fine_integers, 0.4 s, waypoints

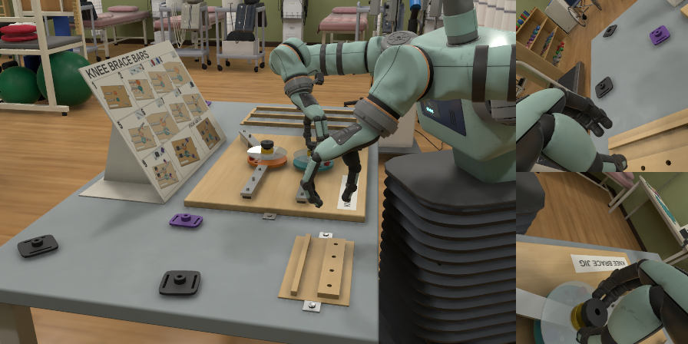R 427 -24 70, 0 0 -100, -19 98 0, 32, tips 12 17 104, 20 62 105, 5 62 105. L 521 360 124, 0 0 -100, -100 0 0, 31, tips 13 -18 104, 20 -61 105, 5 -62 105. Base. Camera 759 996 432, -18 -91 -37, -98 20 -1
42671,-2363,7025,-3004,31252,-47,3249,1241,1673,10421,1979,6202,10502,518,6164,10546,52104,36029,12385,22215,-22171,-54,3110,1252,-1754,10422,1991,-6078,10505,497,-6169,10510,0,0,0

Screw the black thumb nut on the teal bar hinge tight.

42607,-2234,7069,-12532,28825,41,2366,1243,2172,10421,1963,5816,10502,518,5646,10546,52078,36088,12362,22219,-22175,-63,3085,1252,-1804,10432,1989,-6023,10546,499,-6143,10479,-3,-14,2
